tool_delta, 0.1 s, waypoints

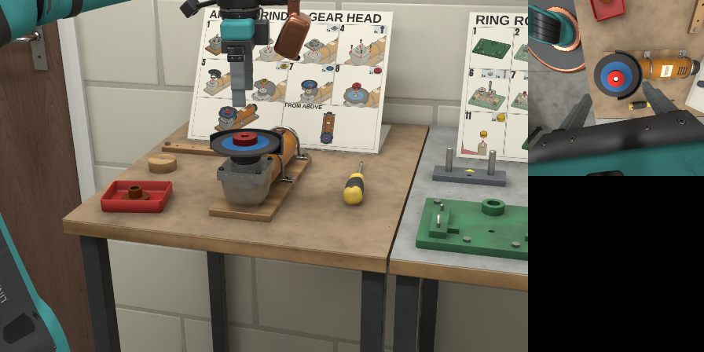R -43 321 1154, 0 100 -1, 10 1 99, 90. Camera 532, -1 38 93, 100 3 0

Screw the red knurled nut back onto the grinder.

R500500488499500439500
